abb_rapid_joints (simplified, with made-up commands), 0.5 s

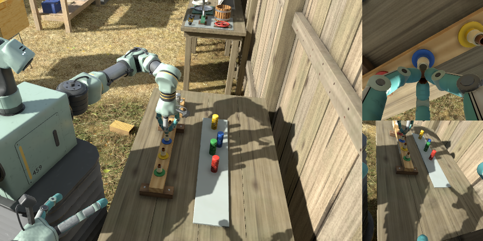R joints 40 52 0 130 -89 90 -125, 363 -162 280, 15 92 -35, 97 -20 -12, 142, tips 0 -82 147, 71 41 147, -71 41 147. L joints 81 86 -68 129 -126 125 -74, 316 411 115, 0 0 -100, 28 -96 0, 7, tips 0 12 146, 9 -5 146, -10 -6 146. Torso joints 353. Base. Camera 711 -477 877, -29 75 -59, 92 38 4
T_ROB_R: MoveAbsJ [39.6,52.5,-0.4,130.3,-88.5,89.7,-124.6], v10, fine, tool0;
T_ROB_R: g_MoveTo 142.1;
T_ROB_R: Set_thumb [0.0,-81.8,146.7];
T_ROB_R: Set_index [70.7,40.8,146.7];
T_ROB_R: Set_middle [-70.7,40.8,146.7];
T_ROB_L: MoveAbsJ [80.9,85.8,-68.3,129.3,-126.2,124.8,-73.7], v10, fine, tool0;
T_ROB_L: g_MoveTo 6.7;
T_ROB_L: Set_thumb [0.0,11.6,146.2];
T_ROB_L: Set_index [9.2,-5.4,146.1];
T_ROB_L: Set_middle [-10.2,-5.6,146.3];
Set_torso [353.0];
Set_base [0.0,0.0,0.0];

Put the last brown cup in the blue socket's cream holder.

T_ROB_L: MoveAbsJ [78.2,86.2,-69.5,129.7,-126.1,120.2,-71.3], v40, fine, tool0;
T_ROB_L: g_MoveTo 0.0;
T_ROB_L: Set_thumb [0.0,3.4,142.0];
T_ROB_L: Set_index [-1.0,0.9,139.6];
T_ROB_L: Set_middle [0.9,0.6,140.2];
